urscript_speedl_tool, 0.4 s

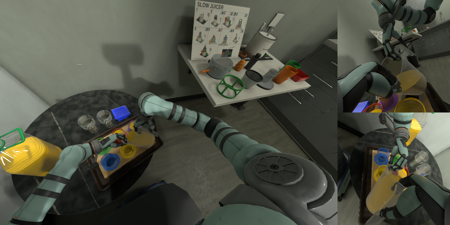R -28 549 232, 42 90 -14, -90 43 6, 49, tips 13 10 105, 17 71 106, 3 71 106. L -131 612 188, 64 76 9, -41 43 -80, 0, tips 13 -34 104, 17 -44 105, 4 -45 104. Base. Head -29 39. Camera 1171, 14 83 54, 99 -17 0

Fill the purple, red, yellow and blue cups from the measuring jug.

speedl(in_tool([0.064, -0.065, 0.040, -0.02, -0.02, -0.06]), a=5) # right
rq_move(146) # right
set_thumb([0.000, 0.000, 0.000]) # right
set_index([0.000, 0.000, 0.000]) # right
set_middle([0.000, 0.000, 0.000]) # right
speedl(in_tool([0.090, 0.036, 0.036, 0.01, -0.05, -0.04]), a=5) # left
rq_move(255) # left
set_thumb([0.000, 0.000, 0.000]) # left
set_index([0.000, 0.000, 0.000]) # left
set_middle([0.000, 0.000, 0.000]) # left
set_base([0.000, 0.000, 0.000])
set_head([0.00, 0.00])
